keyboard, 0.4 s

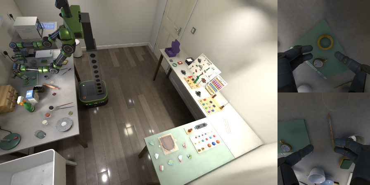R -1319 1250 1232, 1 100 -1, -40 1 92, 47, tips 0 -33 130, 12 32 131, -12 32 131. L -1234 1284 1002, 1 100 0, -96 1 28, 52, tips 0 35 132, 12 -34 133, -12 -34 133. Base. Camera 1342, 11 80 59, 99 -14 0

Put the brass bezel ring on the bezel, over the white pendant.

L> a1 f12 s2 x1
